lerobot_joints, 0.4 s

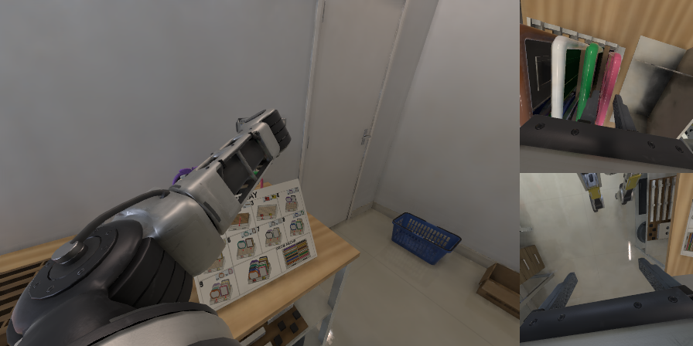R joints 127 37 -90 113 -54 98 -101, 324 -109 405, 0 0 -100, 0 100 0, 110. L joints 108 24 108 52 61 82 -76, 413 624 243, -1 0 -100, -9 -100 0, 26. Torso joints 477. Base. Head 55 25. Camera 93 76 564, 52 74 -42, 82 -57 0
{"right_j1.pos": 126.5, "right_j2.pos": 36.7, "right_j3.pos": -90.0, "right_j4.pos": 112.6, "right_j5.pos": -54.3, "right_j6.pos": 98.2, "right_j7.pos": -101.4, "right_grip.pos": 100, "left_j1.pos": 107.6, "left_j2.pos": 23.6, "left_j3.pos": 107.7, "left_j4.pos": 52.2, "left_j5.pos": 61.5, "left_j6.pos": 81.5, "left_j7.pos": -76.4, "left_grip.pos": 24, "t1.pos": 477.4, "forward.pos": 0.0, "left.pos": 0.0, "turn_left.pos": 0.0, "pan.pos": 55.1, "tilt.pos": 25.0}

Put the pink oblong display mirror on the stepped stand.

{"right_j1.pos": 126.5, "right_j2.pos": 36.7, "right_j3.pos": -90.0, "right_j4.pos": 112.6, "right_j5.pos": -54.3, "right_j6.pos": 98.2, "right_j7.pos": -101.4, "right_grip.pos": 100, "left_j1.pos": 113.0, "left_j2.pos": 22.3, "left_j3.pos": 103.9, "left_j4.pos": 56.0, "left_j5.pos": 59.3, "left_j6.pos": 84.4, "left_j7.pos": -79.4, "left_grip.pos": 24, "t1.pos": 477.4, "forward.pos": 0.0, "left.pos": -0.1, "turn_left.pos": 0.0, "pan.pos": 55.0, "tilt.pos": 25.0}
